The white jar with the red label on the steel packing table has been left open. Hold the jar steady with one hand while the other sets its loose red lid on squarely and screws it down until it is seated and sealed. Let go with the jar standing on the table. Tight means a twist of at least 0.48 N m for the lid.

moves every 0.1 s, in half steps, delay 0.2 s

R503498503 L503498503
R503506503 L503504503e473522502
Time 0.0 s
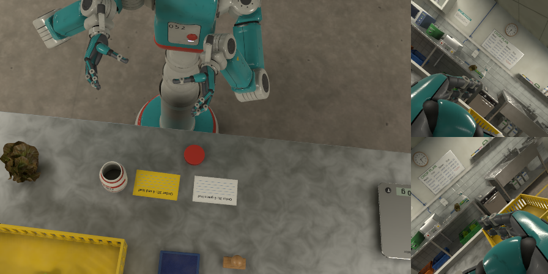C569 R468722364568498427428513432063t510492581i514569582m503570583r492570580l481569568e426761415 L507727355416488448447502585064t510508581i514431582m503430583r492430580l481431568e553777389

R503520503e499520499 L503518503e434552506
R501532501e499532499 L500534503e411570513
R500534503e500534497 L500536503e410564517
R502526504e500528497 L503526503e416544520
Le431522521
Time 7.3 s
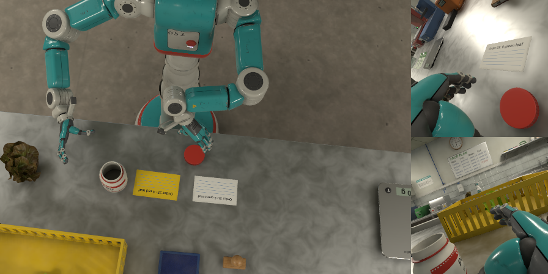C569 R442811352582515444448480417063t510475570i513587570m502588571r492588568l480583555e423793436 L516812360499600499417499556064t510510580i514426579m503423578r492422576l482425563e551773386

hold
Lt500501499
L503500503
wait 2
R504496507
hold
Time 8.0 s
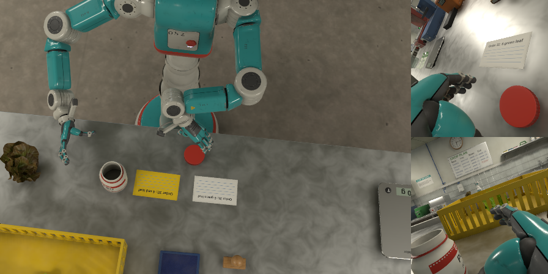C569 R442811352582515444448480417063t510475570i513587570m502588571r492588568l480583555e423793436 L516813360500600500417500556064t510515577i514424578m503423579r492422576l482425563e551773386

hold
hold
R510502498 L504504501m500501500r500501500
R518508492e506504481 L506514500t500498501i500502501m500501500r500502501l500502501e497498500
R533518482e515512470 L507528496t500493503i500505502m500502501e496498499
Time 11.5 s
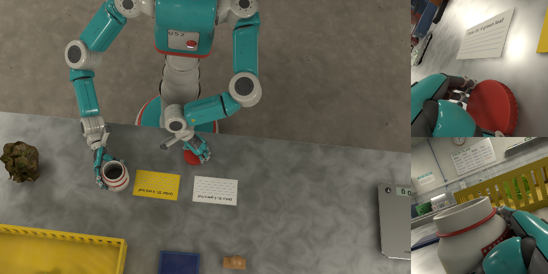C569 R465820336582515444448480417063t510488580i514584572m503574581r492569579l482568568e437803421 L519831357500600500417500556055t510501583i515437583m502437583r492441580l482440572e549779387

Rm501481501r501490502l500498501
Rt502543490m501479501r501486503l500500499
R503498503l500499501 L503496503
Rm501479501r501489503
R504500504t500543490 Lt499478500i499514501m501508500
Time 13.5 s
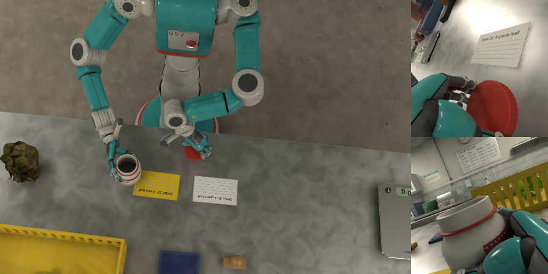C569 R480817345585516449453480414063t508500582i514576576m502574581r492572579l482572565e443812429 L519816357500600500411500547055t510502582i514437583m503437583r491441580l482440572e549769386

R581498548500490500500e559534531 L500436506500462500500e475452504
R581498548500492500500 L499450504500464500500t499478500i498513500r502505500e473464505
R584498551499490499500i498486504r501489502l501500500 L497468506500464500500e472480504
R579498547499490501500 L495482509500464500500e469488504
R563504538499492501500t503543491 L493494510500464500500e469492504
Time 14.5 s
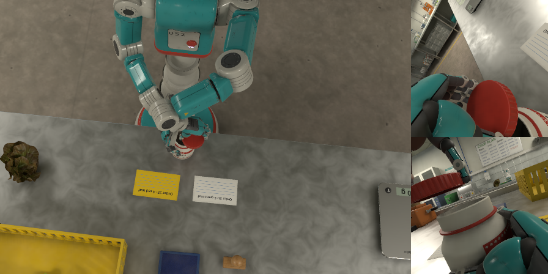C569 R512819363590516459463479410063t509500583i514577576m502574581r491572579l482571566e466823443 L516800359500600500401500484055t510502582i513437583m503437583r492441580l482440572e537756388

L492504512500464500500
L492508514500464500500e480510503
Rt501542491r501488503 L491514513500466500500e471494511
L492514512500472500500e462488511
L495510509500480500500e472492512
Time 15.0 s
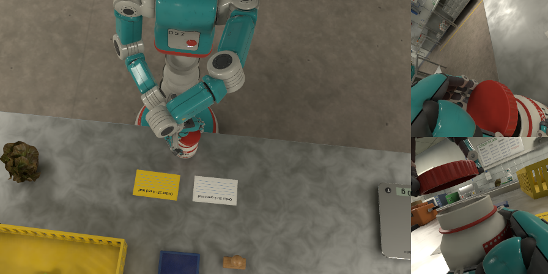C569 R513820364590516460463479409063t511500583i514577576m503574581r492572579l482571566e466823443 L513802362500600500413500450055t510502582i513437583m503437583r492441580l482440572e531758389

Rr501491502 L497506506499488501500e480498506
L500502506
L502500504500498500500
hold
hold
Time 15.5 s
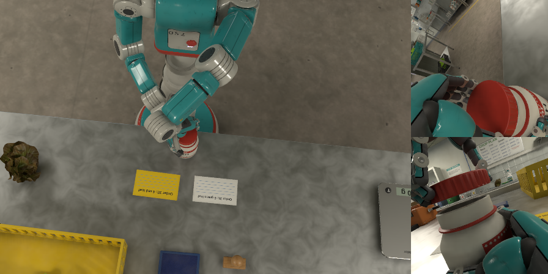C569 R513820364590516460463479409063t511500583i514577576m503574581r492572579l482571566e466823443 L511804363500600500419500442055t510502582i513437583m503437583r492441580l482440572e527756390

L506502505
L507506507
L506510505
L503512503i500513501r500504500
Rt499542491i497486504m501477501r501489502 L503512503
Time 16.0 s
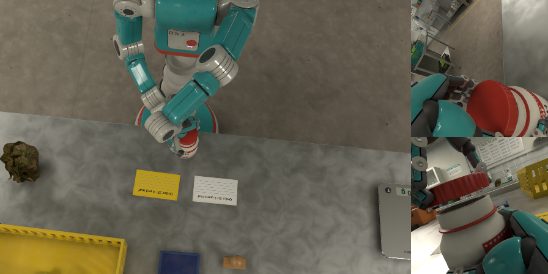C569 R513820364590516460463479409063t511500583i514577576m503574581r492572579l482571566e466823443 L512805363500600500419500441055t510502582i513437583m503437583r492441580l482440572e528756390

L502510504
L502508504
L502506504
Rr501488503
hold
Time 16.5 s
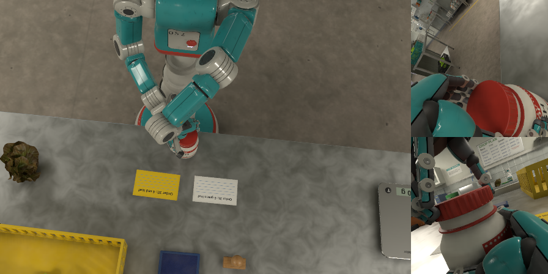C569 R513820364590516460463479409063t511500583i514577576m503574581r492572579l482571566e466823443 L512808363500600500419500441055t509502582i514437583m503437583r492441580l482440572e528758390

Lt501479500
Ri498487504r501490502
Rr501491502 Lt501473499i499516500m500509499r501505500
L503500503t503457491i499525498m500514498r501507500
L503502503t504451486i499529496m500516497r501508500
Rr501489502 Lt504450485l500501500
L504504504500504500500i498529496r501509500
L504506504500524500500m501516498
Ri497487504m501476501r500488503 L504506504500548500500e513492498
L504506504500576500500e529494492
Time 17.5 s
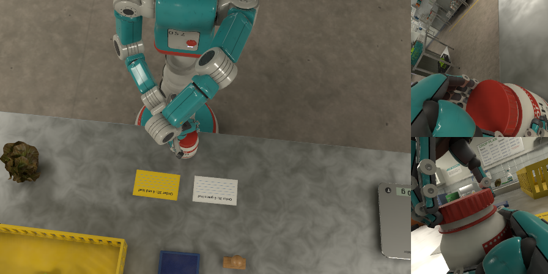C569 R513820364590516460463479409063t511500583i514577576m503574581r492572579l482571566e467823443 L512809363500600500417500444053t510501582i514438583m502438583r492442580l482441572e528758390

L503508503500598503500e542498487
Rm501476500r501490502 L501508501500608503500e546498489
L501508501499610501500e548492493
L501508501499610501500e549486497
L501508501500610503500t500451485i500530496e557490498
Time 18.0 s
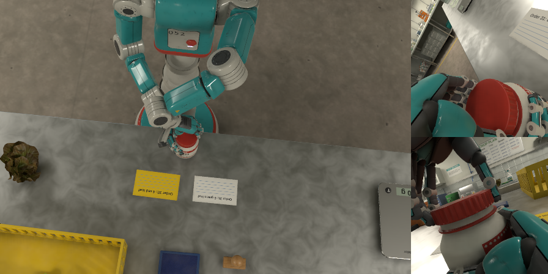C569 R513820364590516460463479410063t511500583i514577576m503574581r492572579l482571566e467823442 L512809363501600500402500518054t512501583i513437583m502438583r492442580l482441572e538755388

L500506503500610503500e564496499
L500506503500610503500
Rr501489502 L500506503500610500500t499451485
L500506503500610500500e567494513
L502506504501610501500
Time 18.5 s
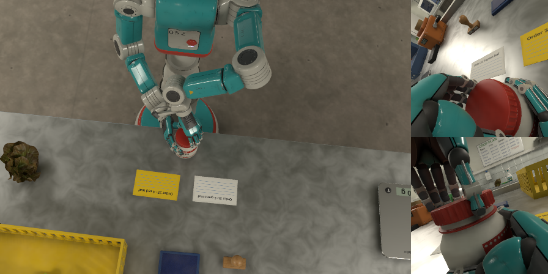C569 R513820364590516460463479410063t511500583i514577576m503574581r492572579l482571566e466823442 L512809363500600499470501595054t510501582i514437583m502438583r492442580l482441572e554752389

Rr501488503 L502506504503610500500
L502506504501608499500
L503506506501604499500
Rr501490502 L503506506501592501500
L502506504501580501500t503453486i499531496m501519498r502509500e513508504
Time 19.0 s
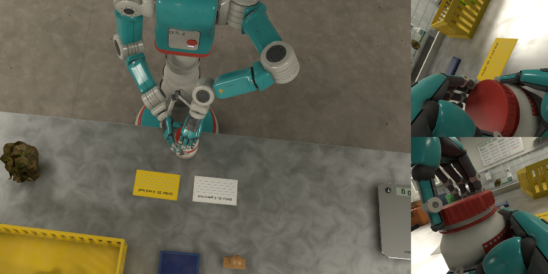C569 R513820364590516460463479410063t511500583i514577576m503574581r492572579l482571566e467823442 L512809363501600500562500579054t508500582i514437583m502437583r492440580l482441572e569751393

L500506503500572500500e517538497
L500506503501576499500e521574492
L500506503501586499500t505453486m501518498
L502506504501594499500
L500504503501602499500
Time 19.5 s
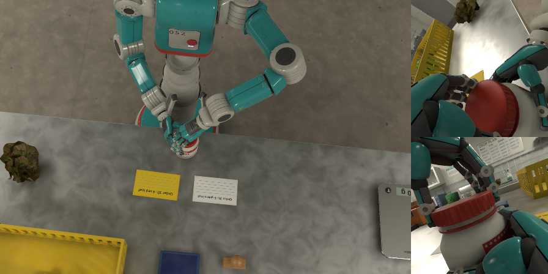C569 R513820364590516460463479410063t511500583i514577576m503574581r492572579l482571566e466822442 L512809363500600499596500527053t507500582i515437583m502437583r492440580l482441572e573762393

L500504503501608499500t506453486r501509500
L499504501501612499500
Rt498542491i498488504r501489502 L497504503501612499500
L496504504501610499500
L497504506500598497500e402494490
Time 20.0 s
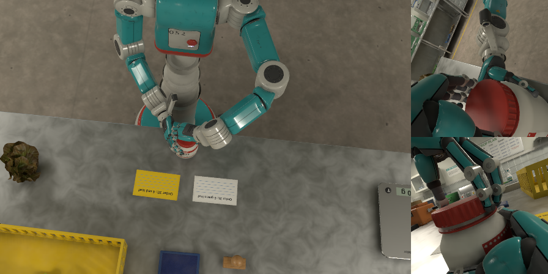C569 R514820364590516459463479410063t511500583i514577576m503574581r492572579l482571566e467823443 L512809362499600499579500438053t512500583i514437583m502437583r492441581l482441572e557770387

R500500503m501475500r500488503 L499504507499576499500t493452485i501532496
L503502508499550499500t489452484i502532495r501497500
L506502508501526499500
Rr501489502 L507502507500512497500
L504502507t485453484m506515498r502499500
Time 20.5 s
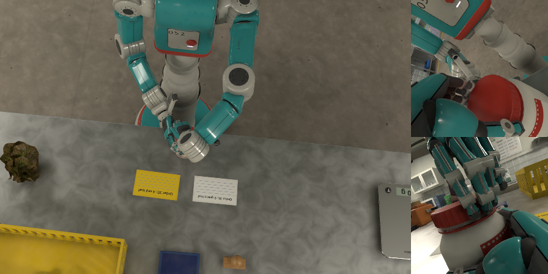C569 R513820364589515458462479410063t511500583i514577576m503574581r492572579l482571566e468823444 L511810362499600500526500403050t525499582i509437582m499440583r491445581l482441572e542769386

Lt485453484i505533495r502501499
Rr501487503 Lt492466494i503519500m504510499r501500500
Lt499497500i500502500m500501500r499500500
Lt500502500i499498500m499498500r500497500l500498500
Rr500489502 L504502507t498504500i500496500m500496500r500495500l500496499
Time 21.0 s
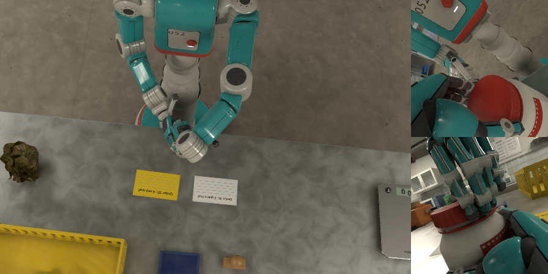C569 R514820364589515458461479410063t511500583i514577576m503574581r492572579l482571566e468823444 L511810362499600500525500403050t527498581i508436582m498440583r491445581l482441572e541769386

R499500501r500490502 Lt496508500i501493499m501488499r500485500l500490496
Lt492511499i505492498m502489499r501484499l500490495
Ri498489503r501489502 Lt490508499i505493498m503493499r501488498
Li505498500l500497498
Lt491500500i503501501m502501500l500499499
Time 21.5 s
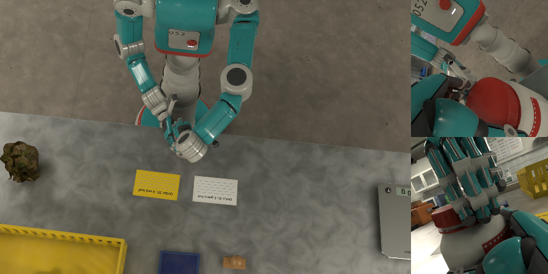C569 R513820364590516459463479410063t511500583i514577576m503574581r492572579l482571566e467822443 L511810363500600500523500403064t518510580i512426580m500427582r492428580l481430567e542769386

hold
Rr501488503 L502496504t495500500m501500500l500499499
L502490504
L503482506499500501500t499502499i500499499m501498499r500498499l500498499
Rr501490502 L504470507497498503500i500499499
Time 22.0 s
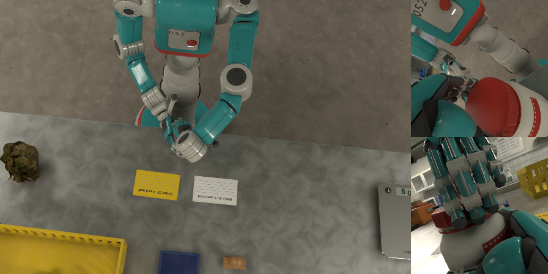C569 R513820364590516460463479409063t511500583i514577576m503574581r492572579l482571566e466822443 L512809363500600500523500403064t510511580i514428581m502428582r492427579l482429566e542769386

L510462507494496503500t500502499i500498499l500498499
R499496501 L517458511489492506500m500499499
R494492500 L526458513483488512500i500497498
R489486495e501502493 L533460517479484513500
R476484488500502500500m502475500r501488503e494502489 L536464517475480515500e583474523
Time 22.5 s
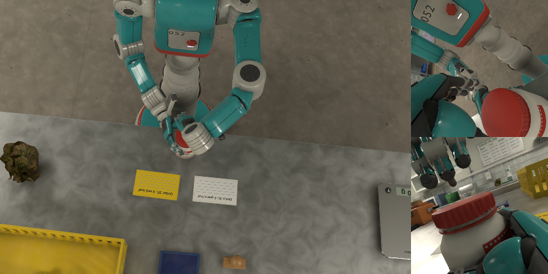C569 R513820364590516460463479409063t509500582i514577576m503574581r492572579l482571566e466822443 L515800364495600492528494404064t510513579i514428581m503426580r492426578l481427565e553763386

R458486480500504500500e477498481 L536466520475480515500
R441490469500508500500e461492472 L536466520476482516500
R428494463500508500500t501542491r501489502e449486466 L535466519476482516500
R421496459499508499500e442480462 L532468516476482516500
R419498457499510499500e439472460 L527472515479484513500
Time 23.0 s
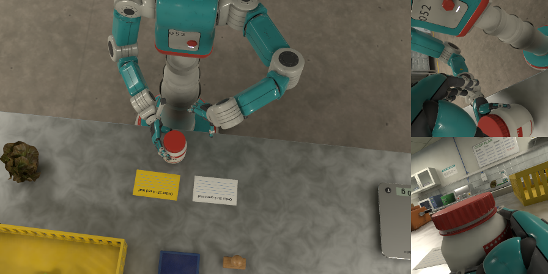C569 R501817357588516456459479411063t509500582i514577576m503574581r491573579l482571566e459821438 L524791367484594469546479414064t510513579i514428581m503426580r492426578l481427565e575758395

R421498456500510500500r502487503 L523478513482488510500
R422498457500510500500 L516484509488492507500
R422498457500508500500 L507490507494494503500
R424498459500508500500t502542491r501489502
R428500463500508500500 L500498503
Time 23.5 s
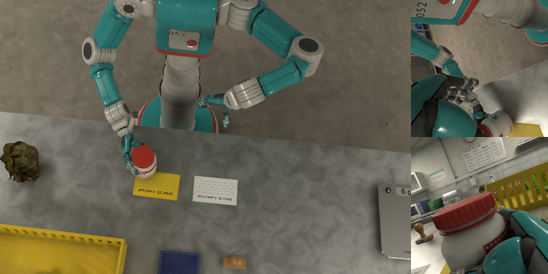C569 R480817345585515449453479414063t509500582i514577576m503574581r492572579l482571566e442811428 L530785369480587454557472423064t510513579i514427581m503426580r492426578l481427565e584758402

R441504472500508500500
R458506480r501487503 Li500499499
R476508488 L502500504i500499499
R487508496 L502500504499500501500i500499499
R494506500t502542491i498490503r501489502
